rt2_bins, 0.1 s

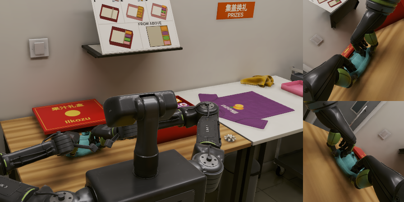R 523 -47 20, 41 11 -91, 78 47 41, 5, tips 16 39 123, 21 59 125, 4 58 125, -13 55 122, -27 56 109. L 519 47 22, 42 -10 -90, -79 46 -41, 4, tips 17 -42 121, 21 -61 125, 4 -62 125, -13 -57 122, -28 -59 110. Base. Camera -659 384 731, 80 -46 -37, -49 -87 4

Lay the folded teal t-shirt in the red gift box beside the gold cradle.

0 129 128 133 128 128 128 255 128 128 128 128 128 128 128 128 128 128 128 128 128 128 128 129 128 132 128 128 128 255 128 128 128 128 128 128 128 128 128 128 128 128 128 128 128 128 128 128
